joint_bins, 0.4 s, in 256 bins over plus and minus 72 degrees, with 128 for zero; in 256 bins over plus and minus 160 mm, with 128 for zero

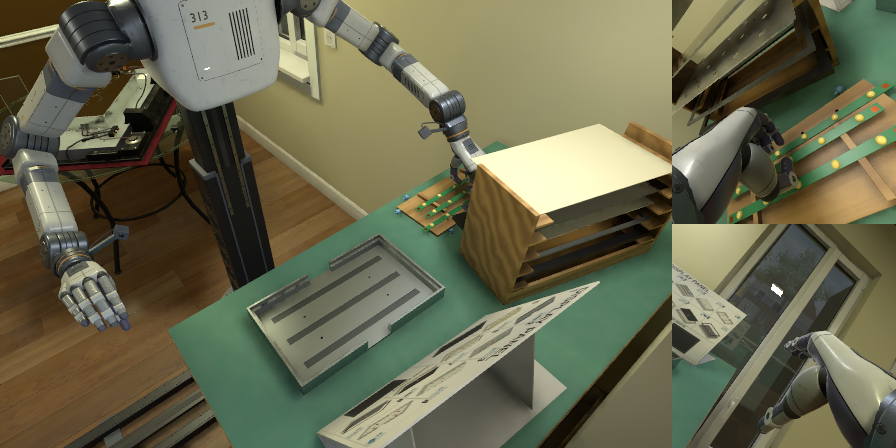R joints -42 34 20 111 10 19 28, 418 -420 172, 82 7 -57, 57 5 82, 96, tips 15 -12 123, 21 106 124, 4 106 125, -13 107 122, -28 104 102. L joints -10 54 -6 98 43 -43 15, 469 444 43, 1 0 -100, -100 0 -1, 9, tips 18 -30 106, 17 -65 108, 6 -44 75, -10 -40 66, -22 -39 59. Torso joints 879. Base. Camera 993 -367 763, -60 43 -68, 62 79 -5

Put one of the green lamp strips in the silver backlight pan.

128 128 128 128 128 128 128 255 128 128 128 128 128 128 128 128 128 128 128 128 128 128 128 130 124 124 123 127 131 126 26 128 128 128 128 128 128 128 128 128 128 128 128 128 128 128 128 128 128 128
